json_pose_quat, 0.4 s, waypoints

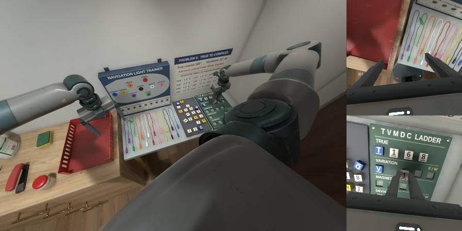R 361 -742 57, 0 0 -100, -41 -91 0, 25. L 559 -22 222, 0 0 -100, 0 -100 0, 128. Base. Camera 109 -53 751, 43 -39 -81, -67 -74 0
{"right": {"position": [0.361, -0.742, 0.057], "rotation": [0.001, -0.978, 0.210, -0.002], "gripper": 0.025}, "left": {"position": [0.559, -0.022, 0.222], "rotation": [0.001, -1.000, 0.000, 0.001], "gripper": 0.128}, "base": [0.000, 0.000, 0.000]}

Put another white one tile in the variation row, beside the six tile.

{"right": {"position": [0.360, -0.747, 0.048], "rotation": [-0.001, -0.978, 0.211, -0.003], "gripper": 0.000}}
